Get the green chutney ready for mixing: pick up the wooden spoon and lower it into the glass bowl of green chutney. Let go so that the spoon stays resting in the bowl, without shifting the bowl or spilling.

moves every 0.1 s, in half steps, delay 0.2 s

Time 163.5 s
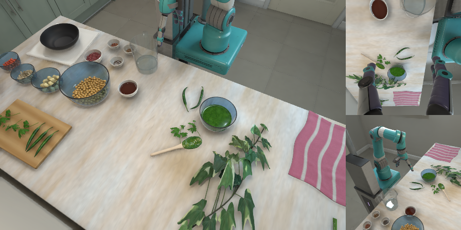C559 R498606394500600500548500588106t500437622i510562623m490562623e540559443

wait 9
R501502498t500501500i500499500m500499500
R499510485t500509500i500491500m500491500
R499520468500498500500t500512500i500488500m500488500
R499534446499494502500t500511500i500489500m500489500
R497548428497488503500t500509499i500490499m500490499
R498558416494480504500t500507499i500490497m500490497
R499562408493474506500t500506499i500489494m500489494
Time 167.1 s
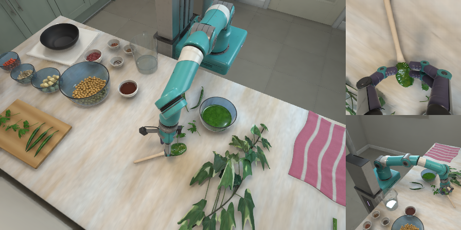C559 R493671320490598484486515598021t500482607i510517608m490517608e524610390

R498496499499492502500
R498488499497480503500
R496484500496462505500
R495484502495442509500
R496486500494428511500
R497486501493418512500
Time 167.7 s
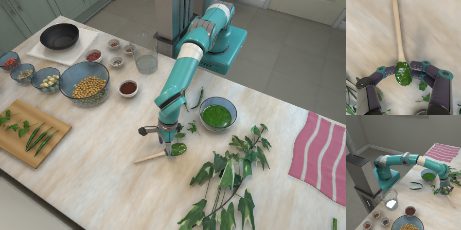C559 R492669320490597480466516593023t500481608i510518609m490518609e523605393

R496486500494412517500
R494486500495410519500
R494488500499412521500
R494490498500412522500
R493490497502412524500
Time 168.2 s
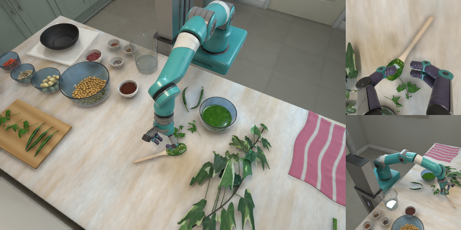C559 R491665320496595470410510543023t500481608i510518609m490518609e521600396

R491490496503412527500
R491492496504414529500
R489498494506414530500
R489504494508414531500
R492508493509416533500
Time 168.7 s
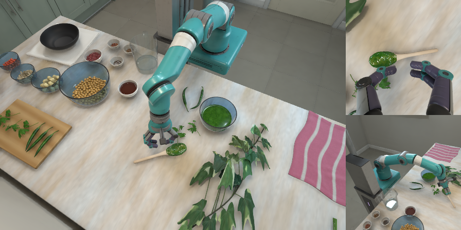C559 R490663319498595470404490474023t500481608i510518609m490518609e520603395

R494510493510418536500
R495510496512418537500
R495510496513418539500
R495512496515420540500
R496512494515424540500
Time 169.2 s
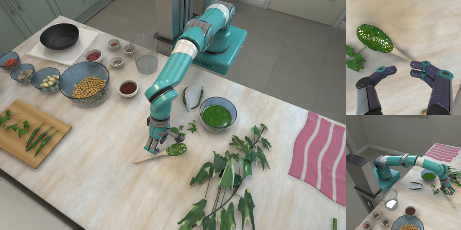C559 R487665318490596474454473416023t500481608i510518609m490518609e521609392

R498514495516432538500
R496516494511448532500
R494522493507468520500
R496520494505484510500
R497510497
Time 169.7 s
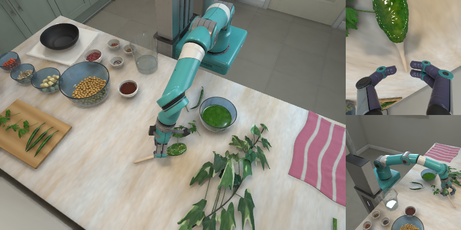C559 R486668317474593475522481404023t500481608i510518609m490518609e525606391

hold
hold
hold
R493516495
R486530492
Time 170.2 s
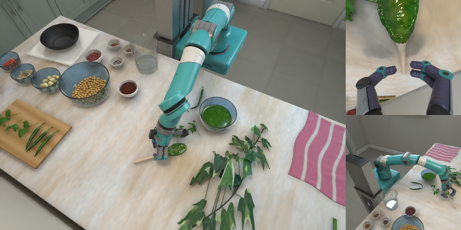C559 R485671316471593475529484406023t500481608i510518609m490518609e525608391

R483538489
R485534490499500502500
R488528491
R494520493
R497514497
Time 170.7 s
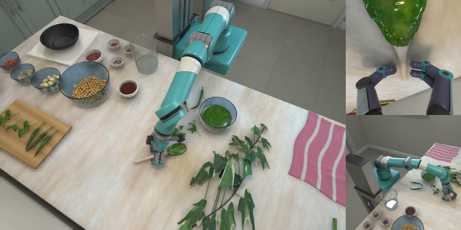C559 R482678314470592475529484406023t500481608i510518609m490518609e523617389

Rt500504501i500495500m500495500
R499512497
Rt500503502
Rt500502502i500496501m500495500
Ri500496501m500495500
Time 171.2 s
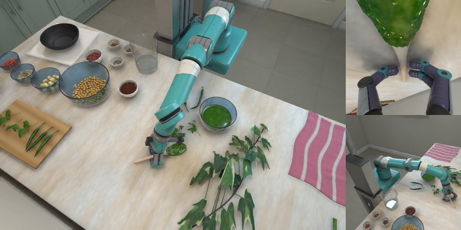C559 R481679314470592475529484406016t500485606i510516608m490515609e523621388

Rt500497502i500496501
Ri500496501m500495500
Ri500496501m500495501
Ri500496501m500495500
Ri500496501m500495500
Rt500503500i500498500m500497498
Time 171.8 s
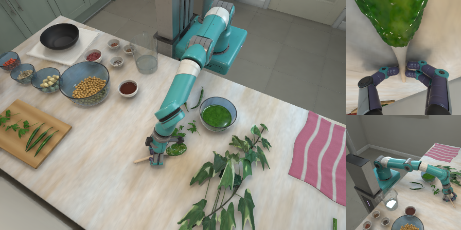C559 R481679313470592475529484406011t500485606i510513608m490508609e523621388

Rt500510495i500493496m500492494
Rt500517490i500488493m500487490
Rt500517489i500488493m500484488
Rt500518489i500489494m500481487
hold
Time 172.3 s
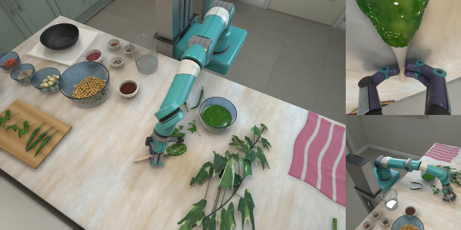C559 R481679314470592475529484406006t500487606i510508606m490508609e523621388

Ri500489495
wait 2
R499500497
R499488497
R499474497
R500462500t500514489i500491495m500482487
R502446501497500501500t500512491i500493496m500484489
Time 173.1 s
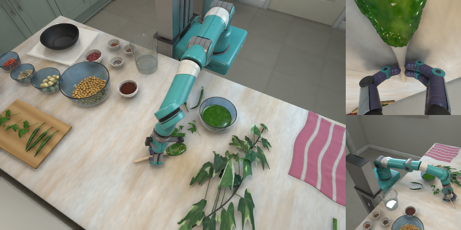C559 R481678313470592475529484406006t500488607i510508608m490508610e523621388

R504432501497500503500
R511414511497500507500
R523406519496500511500
R542412535494500515500t500513490m500484488
R560424551494500517500
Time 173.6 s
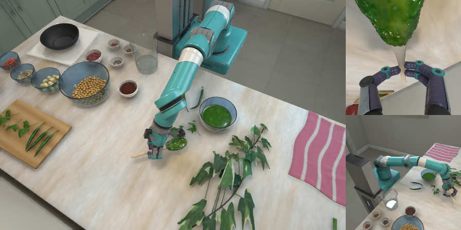C559 R482663314468591473530483406006t500488608i510508608m490508610e524610390

R573444562493500519500t500515488i500492495m500482487
R579464568493500519500t500517486i500490494m500481485
R584480572493500519500i500489494
R585490570493500519500t500519485i500487493m500478484
R578506566494500517500
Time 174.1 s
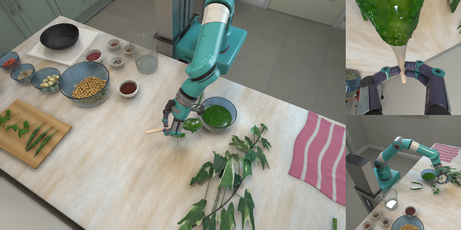C559 R497645326454583467533481408005t500488607i510508608m490508610e538578406

R567520555497500514500
R549528540499500508500
R531526527i500489493m500480485
R514518514t500516488i500492496m500482488
Rt500515489i500493496m500483488
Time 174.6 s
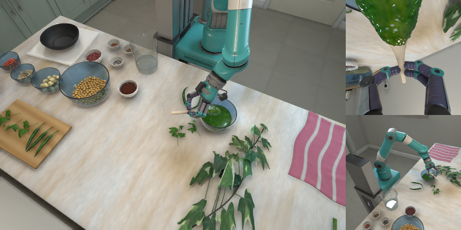C559 R515647342444574462537481409005t500488608i510507609m490507611e549568418

R502502501
hold
R502502501
R506510502500502506500
R514520503498502512500
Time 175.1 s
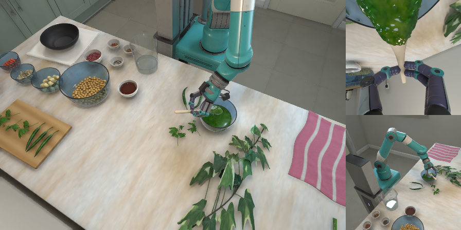C559 R517649343444574462536481409005t500488608i510507609m490507611e550568418

R521526506495502518500
R525526507496502522500
R524522505496502522500
R519520505495500518500
R513518505496500511500
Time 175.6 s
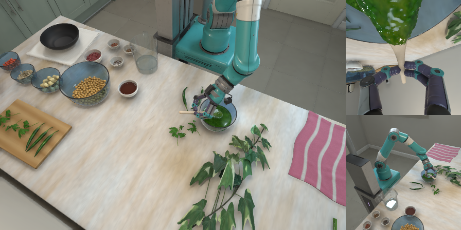C559 R520653345435566462537483409005t500488608i510507609m490507611e554571414

R507516503
R504516500
R502514501
R502508501
R502504501
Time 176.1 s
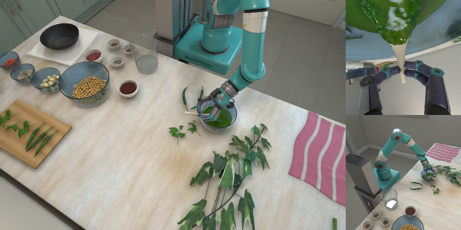C559 R523658345429559460538484409004t500488608i510507609m490507611e557574410

hold
hold
Rt500511492i500494497m500487492
Rt500504498i500498499m500495498
Rt500499500i500501500m500501500
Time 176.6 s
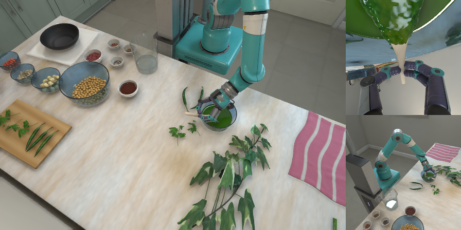C559 R524659345430559460538484409004t500489608i510508609m490507611e558575409

Rt500497501i500502500m500503500
Rt500496500i500503499m500504499
Rt500495500i500504500m500505500
Rt500492500i500509500m500511499
Rt500495500
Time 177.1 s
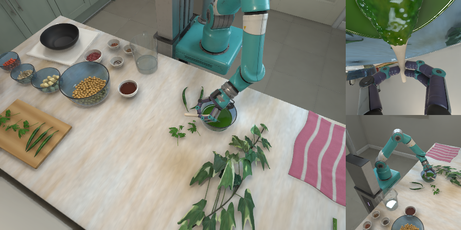C559 R524659345430559460538484409010t500486608i510510609m490509610e558575409

Rm500507499
hold
hold
hold
R500498500t500497501i500503500m500503500
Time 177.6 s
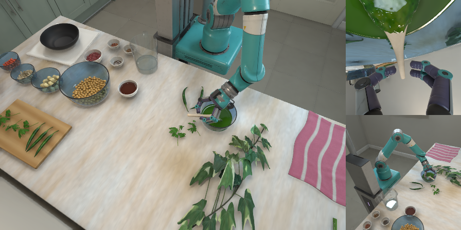C559 R524659345430559460538484409024t500480608i510518609m490518610e558575409

R499486502t500492502i500508500m500508500
R498470506t500497500i500503499m500503499
R496450509t500491501i500510500m500510500
R498436512t500489505i500516509m500516509
R500424522t500480513i500523514m500523514
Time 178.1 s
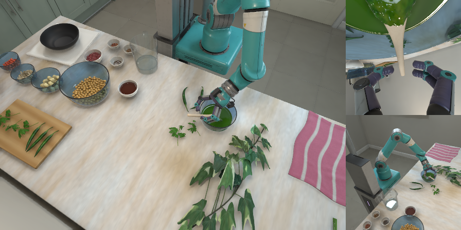C559 R524656346430559460538484409034t500475609i510524609m490523610e557573411

R502420529t500476512i500523512m500523512
R505424532t500472508i500525506m500525506
R508434531
R507450526t500488500m500511500
R504464519i500503500
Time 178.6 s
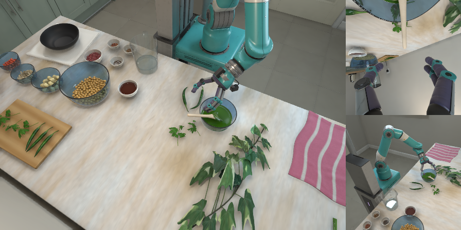C559 R524636352430559460538484409098t500444623i510556623m490556624e555563429

R501480509
hold
R500500500
hold
hold
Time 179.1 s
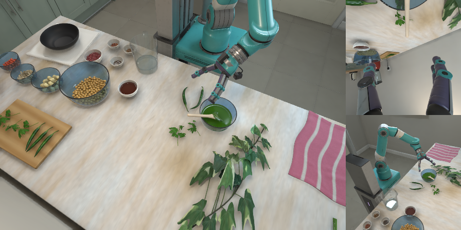C559 R525629356430559460538484409106t500436622i510563623m490563623e555561433

hold
hold
hold
hold
hold
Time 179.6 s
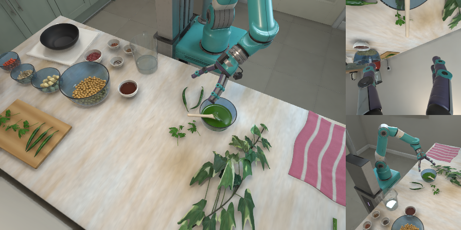C559 R525629356430559460538484409106t500436622i510563623m490563623e555561433

hold
hold
hold
hold
hold
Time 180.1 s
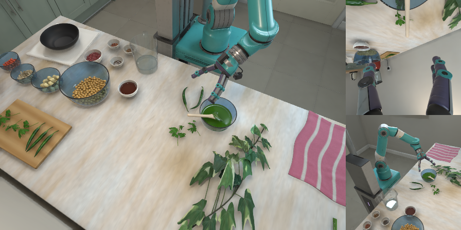C559 R525629356430559460538484409106t500436622i510563623m490563623e555561433

hold
hold
hold
hold
hold
